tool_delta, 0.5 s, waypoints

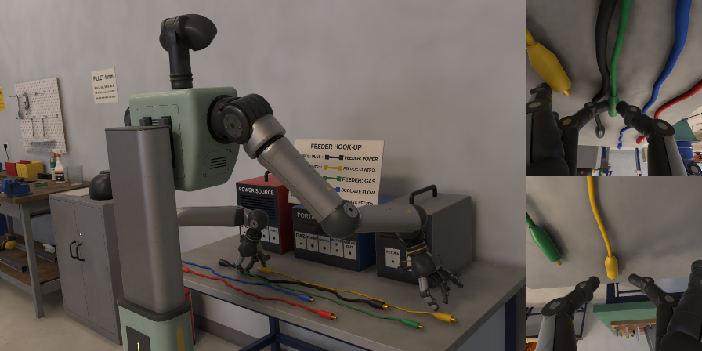R 470 626 1395, 30 91 -29, 71 -1 71, 42, tips 0 -31 145, 23 103 129, 0 29 147, -23 103 129. L -120 656 1861, -30 90 31, -71 0 -70, 7, tips 0 11 141, 23 -90 139, 0 -13 143, -23 -90 139. Base. Camera 680, -1 16 99, 100 7 0

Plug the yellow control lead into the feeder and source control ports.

R500499499500500500501t500500500i500500500m500499500r500500500 L399500529498499498493t500480490i500510505m500531483r500505503 B500500500
